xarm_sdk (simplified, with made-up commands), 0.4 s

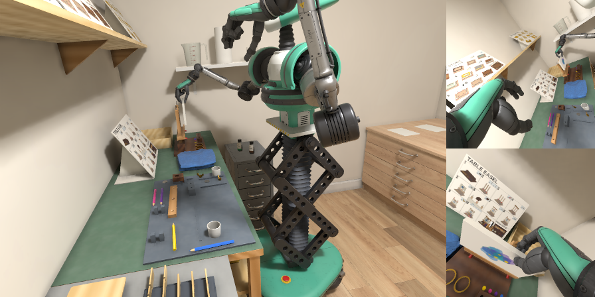R 444 -588 1065, 8 1 -100, 100 -3 8, 6, tips 15 36 124, 23 57 125, 7 57 125, -10 43 56, -21 38 54. L 300 302 1326, 30 -40 -87, -51 70 -50, 57, tips 15 -11 124, 23 -83 126, 6 -82 126, -10 -40 66, -21 -39 59. Base. Camera 488 1039 1315, -16 -93 -34, -98 19 -8
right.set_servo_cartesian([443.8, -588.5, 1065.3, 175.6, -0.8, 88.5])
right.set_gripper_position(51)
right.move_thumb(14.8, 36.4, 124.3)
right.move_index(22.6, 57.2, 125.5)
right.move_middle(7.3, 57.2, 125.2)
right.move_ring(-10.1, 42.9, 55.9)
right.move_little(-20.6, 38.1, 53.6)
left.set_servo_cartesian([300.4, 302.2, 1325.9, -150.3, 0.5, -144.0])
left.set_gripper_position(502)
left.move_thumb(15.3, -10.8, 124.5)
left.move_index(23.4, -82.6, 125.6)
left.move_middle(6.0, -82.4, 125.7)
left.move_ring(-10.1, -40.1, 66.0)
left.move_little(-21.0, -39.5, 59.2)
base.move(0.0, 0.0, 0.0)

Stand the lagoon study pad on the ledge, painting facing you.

right.set_servo_cartesian([462.0, -612.4, 1053.8, 176.0, -0.6, 88.4])
right.set_gripper_position(0)
right.move_thumb(19.3, 68.7, 108.5)
right.move_index(20.0, 40.4, 118.0)
right.move_middle(5.3, 41.3, 116.6)
right.move_ring(-10.7, 42.4, 55.9)
right.move_little(-19.9, 38.1, 54.0)
left.set_servo_cartesian([300.4, 302.7, 1325.8, -150.3, 0.5, -144.0])
left.move_thumb(15.3, -11.4, 124.5)
left.move_ring(-10.1, -40.1, 65.6)
left.move_little(-21.1, -39.5, 59.0)
